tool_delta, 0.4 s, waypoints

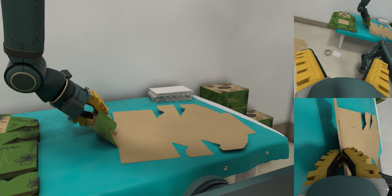R -122 212 576, 62 65 43, 68 -72 10, 0. L -139 32 -147, -34 39 85, 92 -5 39, 87. Camera 604, 0 28 96, 100 1 0

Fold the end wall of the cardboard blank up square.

R479526468485537538500 L500500500500500500501
